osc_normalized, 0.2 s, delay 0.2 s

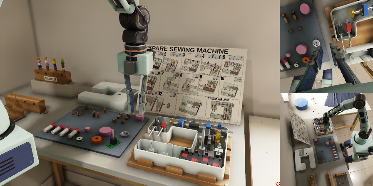R 436 -120 124, -1 0 -100, 25 -97 0, 24. Base. Camera -104 -544 449, 74 56 -37, 60 -80 -2

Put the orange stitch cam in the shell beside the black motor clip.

[-0.195, 0.197, -0.067, 0.000, 0.000, 0.000, 0.30, 0.000, 0.000, 0.000]
